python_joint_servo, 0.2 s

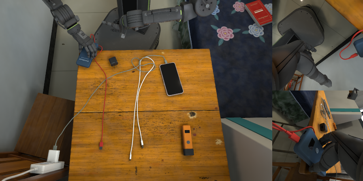R joints 40 31 -75 103 46 -38 -34, 442 35 666, 43 13 -89, -9 99 10, 61, tips 6 3 104, 17 76 105, 3 78 107, -11 75 102, -23 66 91. L joints 0 52 -41 130 69 -60 155, 279 64 700, 14 -96 -22, 35 -16 92, 61, tips 13 11 103, 13 -89 104, 5 -37 62, -9 -33 55, -18 -32 50. Torso joints 603. Base. Camera 791 481 1551, -30 -15 -94, -45 89 0
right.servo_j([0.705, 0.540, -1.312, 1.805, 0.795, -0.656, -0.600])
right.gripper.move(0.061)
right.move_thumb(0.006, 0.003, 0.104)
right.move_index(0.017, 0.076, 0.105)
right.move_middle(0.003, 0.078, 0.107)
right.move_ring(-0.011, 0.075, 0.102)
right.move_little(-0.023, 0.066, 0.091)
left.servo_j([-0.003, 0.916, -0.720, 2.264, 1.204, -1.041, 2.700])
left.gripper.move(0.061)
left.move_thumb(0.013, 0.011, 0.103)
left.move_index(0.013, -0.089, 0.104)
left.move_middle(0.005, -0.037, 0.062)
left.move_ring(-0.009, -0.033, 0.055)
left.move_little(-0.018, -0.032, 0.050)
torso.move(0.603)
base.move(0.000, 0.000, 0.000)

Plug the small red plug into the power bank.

right.servo_j([0.750, 0.535, -1.326, 1.738, 0.891, -0.623, -0.668])
right.gripper.move(0.046)
right.move_thumb(0.014, 0.049, 0.092)
right.move_index(0.017, 0.049, 0.102)
right.move_middle(0.003, 0.057, 0.103)
right.move_ring(-0.011, 0.071, 0.102)
left.servo_j([-0.002, 0.916, -0.720, 2.264, 1.205, -1.042, 2.700])
left.move_thumb(0.013, 0.010, 0.103)
left.move_little(-0.017, -0.033, 0.049)
base.move(-0.013, 0.004, 0.000)
